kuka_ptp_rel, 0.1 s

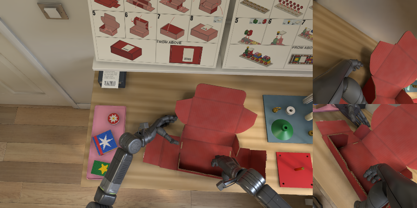R joints 80 17 -82 86 69 -66 33, 501 56 26, -28 1 -96, 75 63 -21, 64, tips 16 5 124, 21 86 125, 4 83 124, -12 82 121, -27 83 109. L joints 27 40 -4 89 76 -56 60, 592 289 70, 26 -92 -29, -83 -37 41, 96, tips 15 20 118, 21 -114 120, 4 -115 121, -12 -115 117, -28 -111 98. Torso joints 207. Base. Camera 317 255 1163, 30 14 -94, 41 -91 -1

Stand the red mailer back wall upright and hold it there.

R: GRIP(64.0)
L: PTP_REL {A1 0.38, A2 -0.94, A3 -0.85, A4 0.53, A5 -0.13, A6 0.00, A7 -0.03}
